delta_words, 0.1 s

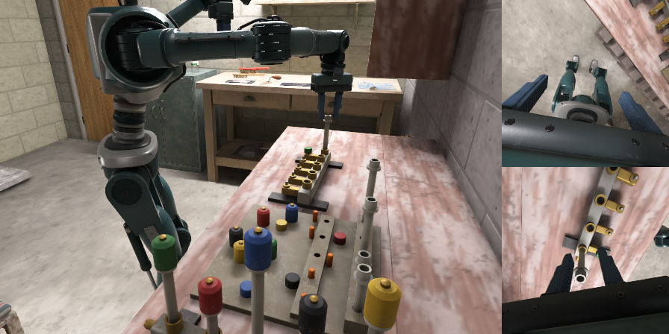R 236 263 995, 0 100 0, -98 0 -18, 38. L -89 69 1168, 0 100 0, 25 0 -97, 110. Base. Camera 458, 0 40 92, 100 0 0

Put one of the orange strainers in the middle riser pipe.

R left 13 down 17 near 50 tipaway 0 close 11 L right 0 B500500500
